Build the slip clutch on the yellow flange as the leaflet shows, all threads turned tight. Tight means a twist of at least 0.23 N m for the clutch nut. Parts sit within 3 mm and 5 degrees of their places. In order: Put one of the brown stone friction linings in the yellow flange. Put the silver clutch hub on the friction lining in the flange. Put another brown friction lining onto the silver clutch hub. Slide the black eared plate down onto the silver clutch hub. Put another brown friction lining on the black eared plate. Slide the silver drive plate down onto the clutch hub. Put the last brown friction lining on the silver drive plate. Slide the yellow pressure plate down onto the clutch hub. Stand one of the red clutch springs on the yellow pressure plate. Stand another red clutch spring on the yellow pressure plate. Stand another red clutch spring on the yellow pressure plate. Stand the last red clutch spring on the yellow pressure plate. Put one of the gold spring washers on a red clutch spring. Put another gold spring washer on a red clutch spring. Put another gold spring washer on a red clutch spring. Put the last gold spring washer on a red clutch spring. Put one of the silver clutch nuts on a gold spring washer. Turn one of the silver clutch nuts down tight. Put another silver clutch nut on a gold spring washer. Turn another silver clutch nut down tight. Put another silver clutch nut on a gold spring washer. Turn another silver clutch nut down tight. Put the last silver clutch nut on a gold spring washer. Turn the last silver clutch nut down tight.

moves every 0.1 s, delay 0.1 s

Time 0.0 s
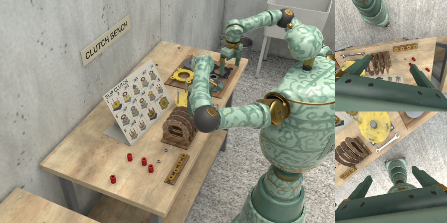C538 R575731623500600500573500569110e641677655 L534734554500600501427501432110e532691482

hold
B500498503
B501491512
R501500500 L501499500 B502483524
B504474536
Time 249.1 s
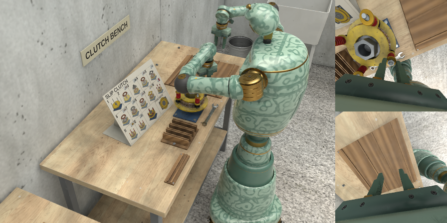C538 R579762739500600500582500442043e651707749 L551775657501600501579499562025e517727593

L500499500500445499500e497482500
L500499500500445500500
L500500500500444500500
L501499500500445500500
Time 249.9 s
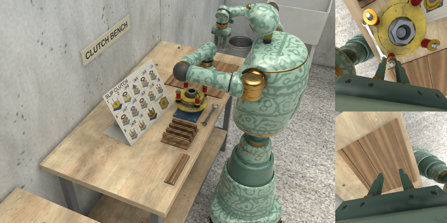C538 R579762739500600500582500442043e651708749 L551775657501600501435500576025e516710593

L501499500500445500500
L501499500500445500500
L501499500500446500500
L500499500500446500500
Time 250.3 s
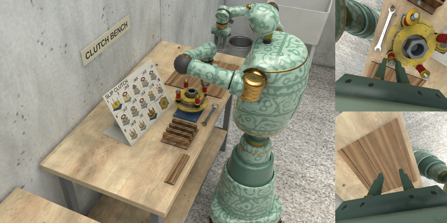C538 R579762739500600500582500442043e651708749 L551775657501600501400501505025e518701595

L500499500500445500500
L500499499500445499500
L500499499500445499500
L500500500500445500500
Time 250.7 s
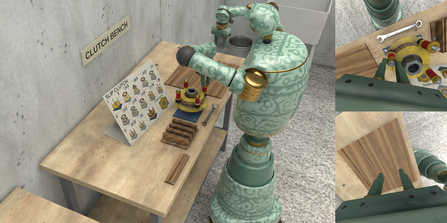C538 R579762739500600500582500442043e651708749 L551775657501600501427501431025e521692597

L500500500500451500500
L500499500500463500500
L501499499500476500500
L501499499500489500500
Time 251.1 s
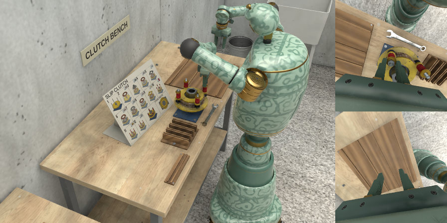C538 R579762739500600500582500442043e651708749 L552775657501600501482501402025e525685599

L500500499
L500500500
hold
L500499500500501500475
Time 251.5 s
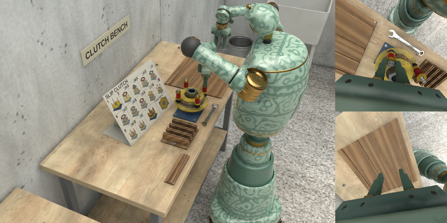C538 R579762739500600500582500442043e651708749 L552775657501600501488501401025e525685599

hold
hold
hold
L501500500500506500500
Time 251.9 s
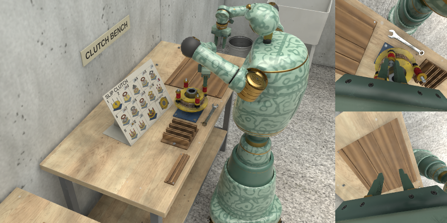C538 R579762739500600500582500442043e651708749 L552775657501600501487501401016e525685599

L501500500500518500500
L501500500500532500500
L501500500500544500500e488522493
L501500500500550500500
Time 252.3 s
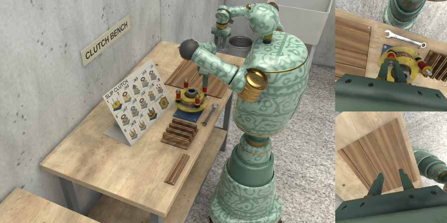C538 R579762739500600500582500442043e651708749 L551775657501600500447501415016e522691597

L501500500500552500500
L501500500500552500500
L501500500500552500500
L501500500500552499500
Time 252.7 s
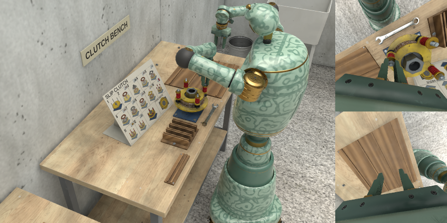C538 R579762739500600500582500442043e651708749 L551775657501600501403501474016e518699595

L501500500500552499500
L501500500500552500500
L501500500500552500500
L502500500500552499500
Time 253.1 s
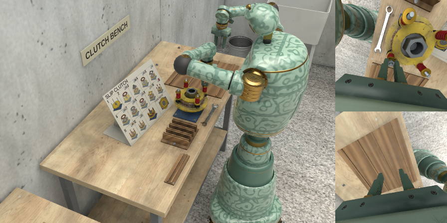C538 R579762739500600500582500442043e651708749 L551775657501600500412500548016e517707594

L502500500500552499500e497523496
L502500500500552499500
L502500500500553500500
L502500500500553500500
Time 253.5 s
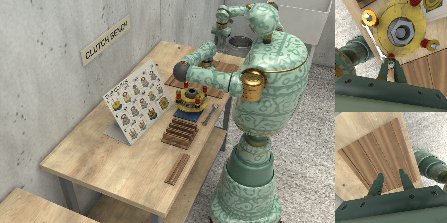C538 R579762739500600500582500442043e651708749 L551775657501600500469500595016e516715593

L502500500500552499500
L502500500500552499500e501522498
L502500499500552499500
L502500499501551500500
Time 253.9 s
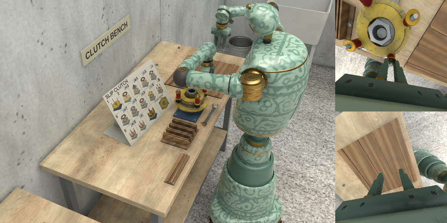C538 R579762739500600500582500442043e651708749 L551775657501600500542499591016e516723593

L502500499500547500500
L502500499500537500500
L501500499500524499500
L501500499500514499500e502510499
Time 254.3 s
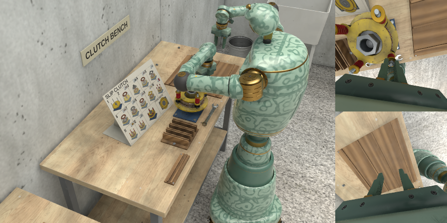C538 R579762739500600500582500442043e651708749 L551775657501600501581499559016e517728592

L501500499500511500500
L501500499500511500500
L501500499500511500500
L501500499500510500500
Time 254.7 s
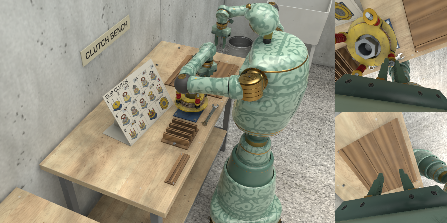C538 R579762739500600500582500442043e651707749 L551775657501600501588499548016e518730592

L501500499500508500500
L501500499500507500500
L501500499500507500500
L501500499500507500500
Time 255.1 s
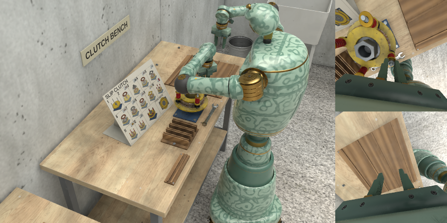C538 R579762739500600500582500442043e651707749 L551775657501600501591499541016e518731592

L501500499500507500500
L501500499500506500500
hold
hold
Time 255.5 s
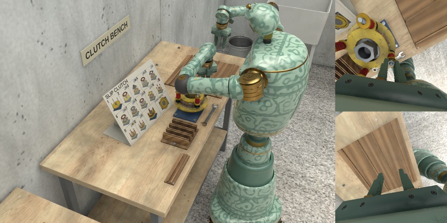C538 R579762739500600500582500442043e651707749 L551775657501600501593499536017e518731592

hold
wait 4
L501500499500502500511
hold
hold
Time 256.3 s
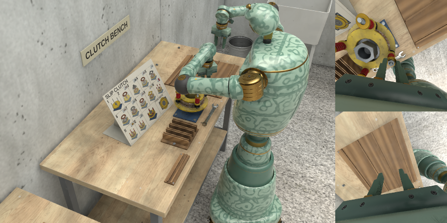C538 R579762739500600500582500442043e651707749 L551775657501600501594499535028e518732592

L500500500
hold
hold
L500496500
L500490500500499500500
